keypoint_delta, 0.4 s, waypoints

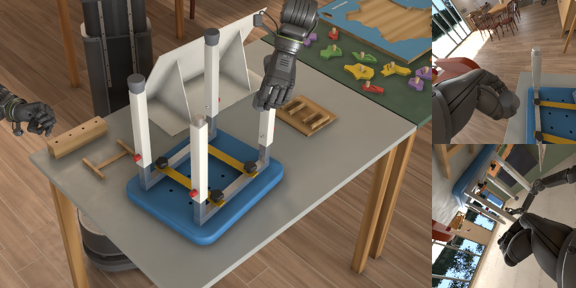R -425 1024 1205, 35 3 -94, 90 -26 33, 0, tips 18 37 67, 15 41 105, 5 37 63, -8 34 56, -18 33 50. L 114 833 1112, -28 95 14, 9 -12 99, 35, tips 14 -15 104, 17 -62 105, 3 -62 105, -11 -56 102, -23 -58 92. Base. Camera 1203, 1 66 75, 100 -1 0

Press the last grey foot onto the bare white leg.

R500500500500499500500499500t499500501i500500500m500500500r500500500l501500500 L380451463551516463538505496t500487498i500508498m500505498r500499500l500500500 B500500500
